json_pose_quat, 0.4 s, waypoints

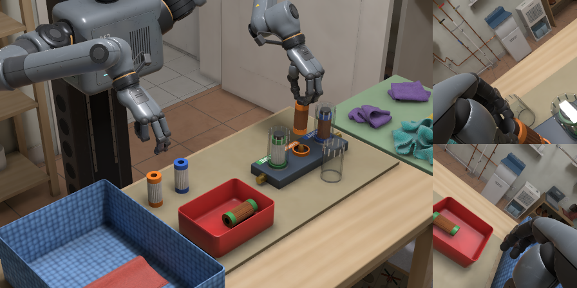R 536 -210 1078, 0 0 -100, 100 0 0, 64, tips 17 6 123, 27 87 125, 6 87 125, -13 40 67. L 593 247 1051, 0 -2 -100, -100 -3 0, 19, tips 16 -28 123, 25 -64 125, 6 -64 124, -13 -40 59. Base. Camera 1738 -1019 1990, -64 54 -54, 65 76 -1
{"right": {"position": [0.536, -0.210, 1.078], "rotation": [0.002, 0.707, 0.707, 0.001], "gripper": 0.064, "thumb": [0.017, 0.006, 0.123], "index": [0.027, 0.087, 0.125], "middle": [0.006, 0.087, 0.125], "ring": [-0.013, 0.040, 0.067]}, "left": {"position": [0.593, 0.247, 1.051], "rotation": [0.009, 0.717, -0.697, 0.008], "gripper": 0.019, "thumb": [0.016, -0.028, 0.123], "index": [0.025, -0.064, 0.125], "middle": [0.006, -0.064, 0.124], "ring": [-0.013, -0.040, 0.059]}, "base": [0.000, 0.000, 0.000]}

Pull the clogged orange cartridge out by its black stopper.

{"right": {"position": [0.529, -0.154, 1.087], "rotation": [-0.064, 0.715, 0.692, 0.071], "middle": [0.006, 0.087, 0.124], "ring": [-0.013, 0.040, 0.066]}, "left": {"position": [0.566, 0.189, 1.129], "rotation": [0.121, 0.683, -0.711, 0.113], "gripper": 0.004, "thumb": [0.023, -0.069, 0.103], "index": [0.023, -0.040, 0.115], "middle": [0.006, -0.044, 0.114], "ring": [-0.013, -0.042, 0.057]}, "base": [0.000, 0.000, 0.001]}
